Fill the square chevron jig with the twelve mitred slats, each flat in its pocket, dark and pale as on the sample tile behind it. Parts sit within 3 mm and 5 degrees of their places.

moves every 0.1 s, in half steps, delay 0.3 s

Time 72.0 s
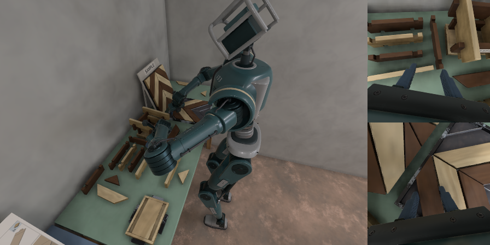C540 R483702526485587547590492543047e542639552 L453685428458585533562500578056e483611340

L500500500500498500500
R502494501 L500498500499502497500
R502482501 L498494499497512496500
R502468490497502501508 L494488493495522496500
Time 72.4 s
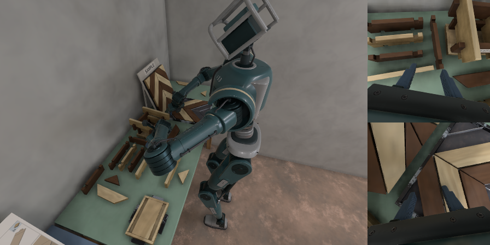C540 R483702526485587547590492543060e542639551 L453685428458585533562500578056e482611340

R513464468498508499500e481482498 L493484481494530495500
R521464441498516499500e458474487 L494486466493534492500
R526470417496524500500e439474469 L495490451493536492500
R527476402494528499500e430474456 L502492435490538493500
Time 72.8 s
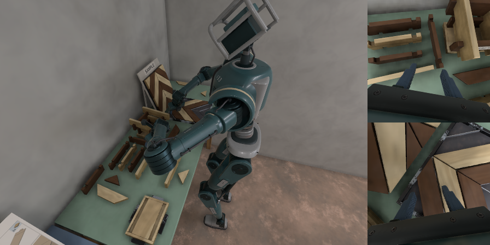C540 R484698524486587547591493542067e541637552 L453684427464587535570500571056e484607338

R524480394494528499500e425474442 L512494419489538495500
R517484393496526500500e425472434 L524500407489538495500
R510486394496524500500e431476425 L530504399489538495500
R502486393496524500500e439482418 L535506393488538497500
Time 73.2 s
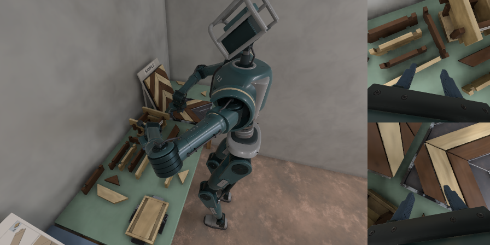C540 R489692506493589545597494525068e527631543 L453681415479591536587500550056e492602329

R496488392496524500500e449494412 L541506391490538498500
R489492393495524502500e457494409 L544508393490536498500
R483494392495524502500e462490407 L546510393487536498500
R475496395495526502500e471496402 L549514397487538498500
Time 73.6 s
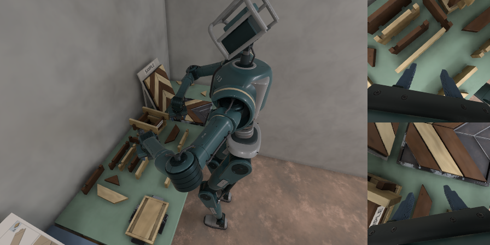C540 R490689483500590543600496508068e513628526 L459682393491594533597500525056e508602318

R467498396494528504500 L552516401487538498500
R460502402492530503500 L554516409487538500500
R456510411493532506500 L555518422488538503500
R459516432493530506500 L553520439488538503500
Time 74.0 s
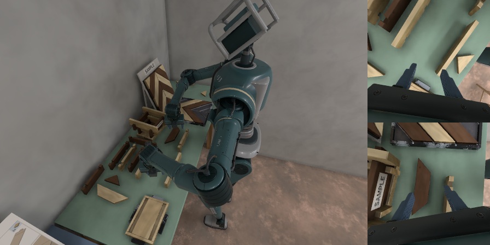C540 R485688461507592539599497489068e507627505 L470684371501596527600500499056e525604311

R470520455496522505500e511518448 L549520452488538503500e545502495
R483518481496512503500e510520474 L541522469490532502500
R494510495 L533522487492522503500
L522518495495512502500
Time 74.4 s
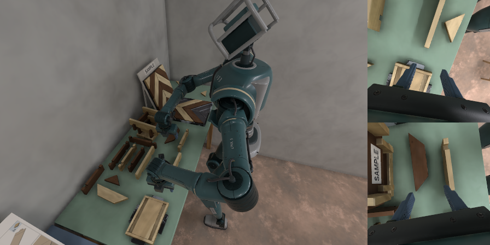C540 R477690444512594533595499467068e507629488 L481688355505598518596500471056e538604309

R499502502
hold
hold
hold
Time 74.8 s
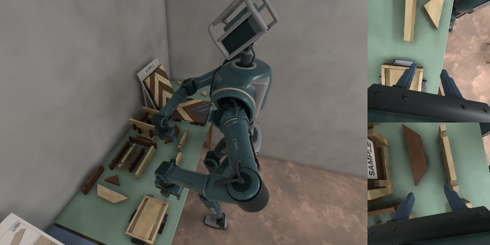C540 R476692442513594532593499464068e508630487 L487692353506599512591500458056e540604309

L500500500 B500498500
B500493499
B501485498
B501477498
B501471498
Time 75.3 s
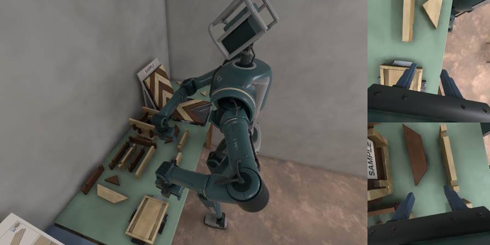C540 R476692443512594532594500465068e509630488 L488692353506599512591500458056e540604310

B502468497
B502468497
B502471497
B501475498
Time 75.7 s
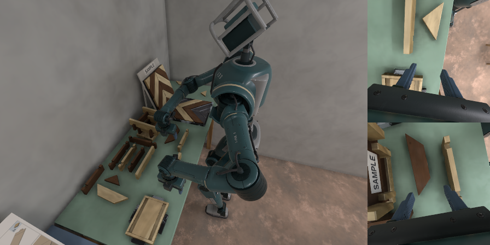C540 R478692453513594532593500464068e512630500 L490692363506599512590500457056e543604321

B501481498
B501489499
hold
hold
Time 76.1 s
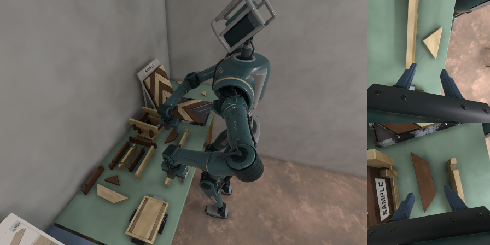C540 R482692466513594531593500463068e515630511 L492692376506599512590500457056e545604332

hold
hold
hold
hold
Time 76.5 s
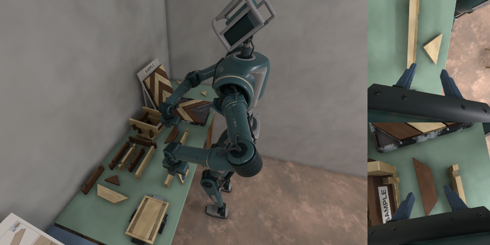C540 R482692467513594531593500463068e515630512 L492692377506599512590500456056e545604333

hold
R503514508
R506528516
R506540520
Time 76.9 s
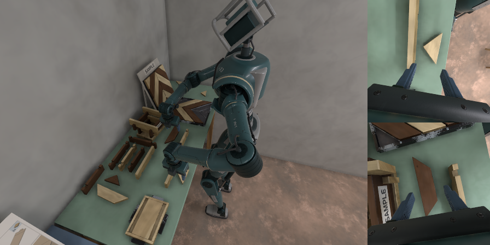C540 R482692467513594531593500463068e515630512 L492692377506599512590500456056e545604333

R508544517
R505542513
R503536508
R501522503
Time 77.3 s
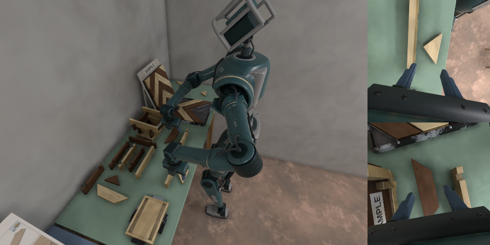C540 R483700471513594531593500463068e517634514 L492692377506599512590500456056e545604333

R500512500
hold
hold
hold
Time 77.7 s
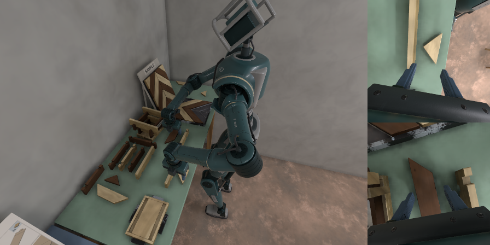C540 R483705472513594532593500463068e518636514 L492692377506599512590500456056e545604333

R500500500500500500471
hold
hold
hold
hold
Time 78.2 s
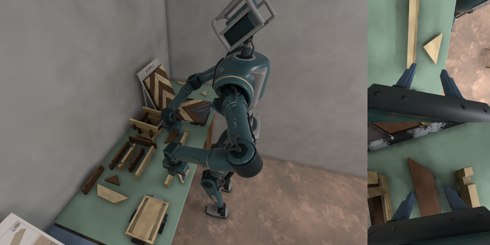C540 R483705472513594532593500463058e518636514 L492692377506599512590500456056e545604333

hold
R500492500
R502480501
R500454500
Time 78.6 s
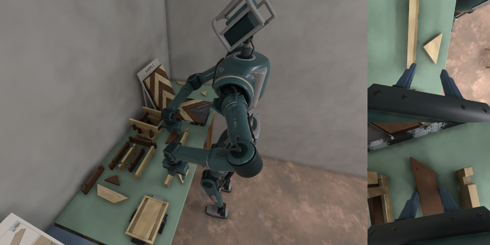C540 R483705472513594532593500463047e518636514 L492692377506599512590500456056e545604333

R499424502e495490515
R499424502e498498513
R501462503e500502504
R499490502
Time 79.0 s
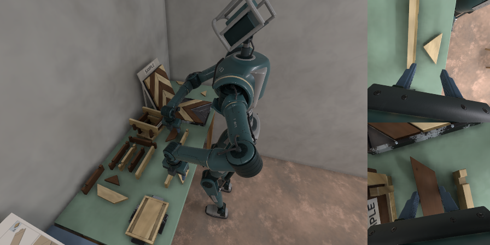C540 R483696472513594531593500463047e517634517 L492692377506599512590500456056e545604333

hold
hold
R509494509500496500500
R517488521502490501500e506510529
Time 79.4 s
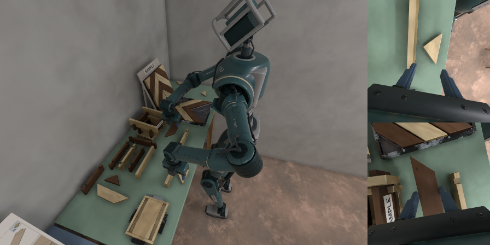C540 R483691472513594532593500463047e517634517 L492692377506599512590500456056e545604333

R519488529501480503500
R517494530499470502500
R516496532499464502500
R518496537500462500500
